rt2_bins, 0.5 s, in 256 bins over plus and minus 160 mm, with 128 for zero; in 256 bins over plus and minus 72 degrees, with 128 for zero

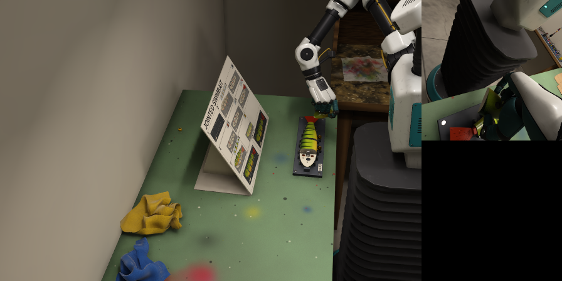R 272 -224 94, 3 -3 -100, -65 76 -4, 28, tips 16 18 107, 16 77 108, 6 45 62, -10 43 56, -22 42 51. Base. Camera 372 1339 1226, 15 -76 -63, -99 -15 -5

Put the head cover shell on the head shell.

0 128 128 128 128 128 128 222 128 128 128 128 128 128 128 128 128 128 128 128 128 128 128 121 102 148
